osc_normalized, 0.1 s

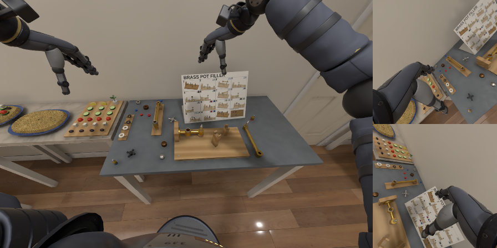R 617 -5 416, 11 -2 -99, 66 75 6, 96, tips 15 -12 123, 21 106 124, 4 106 125, -13 107 122, -28 104 102. L 429 388 421, 0 0 -100, -100 0 0, 96, tips 15 12 123, 21 -106 124, 4 -106 125, -13 -107 122, -28 -104 102. Base. Camera 129 13 608, 67 11 -73, 16 -99 0

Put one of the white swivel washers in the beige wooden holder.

[-0.012, -0.025, -0.011, 0.011, 0.049, -0.021, -1.00, 0.000, 0.000, 0.000, 0.000, 0.000, 0.000, 0.000, 0.000, 0.000, 0.000, 0.000, 0.000, 0.000, 0.000, 0.000, 0.000, 0.000, 0.000, 0.000, 0.000, 0.000, -1.00, 0.000, 0.000, 0.000, 0.000, 0.000, 0.000, 0.000, 0.000, 0.000, 0.000, 0.000, 0.000, 0.000, 0.000, 0.000, 0.000, 0.000, 0.000]
